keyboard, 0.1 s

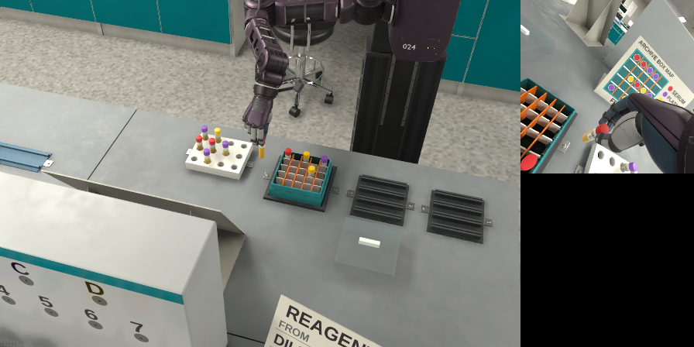R -2 1013 1110, -1 100 0, -41 0 -91, 10, tips 13 28 105, 20 51 105, 5 49 105, -8 34 48, -18 34 43. Base. Camera 1158, 0 72 70, 100 1 0

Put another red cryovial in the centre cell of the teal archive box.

> d22 r1 s5 k1 q2 x10 little 0 1 0
